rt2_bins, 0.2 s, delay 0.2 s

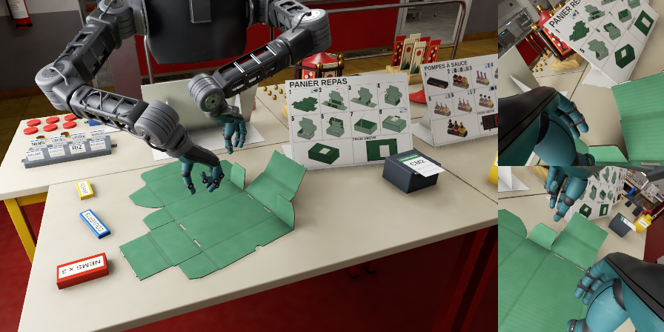R 556 -126 940, 1 -9 -100, -19 98 -9, 30, tips 15 25 124, 23 70 125, 6 69 125, -10 41 66. L 391 10 949, 1 -1 -100, 71 -71 1, 30, tips 15 -24 125, 24 -69 125, 6 -69 126, -10 -40 66. Base. Camera 1353 -245 1474, -82 25 -51, 31 95 -3

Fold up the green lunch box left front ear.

0 136 124 129 125 130 85 176 128 128 128 128 128 128 128 128 128 128 128 128 137 126 129 127 127 173 176 128 128 128 128 128 128 128 128 128 128 128 128 128 128 128
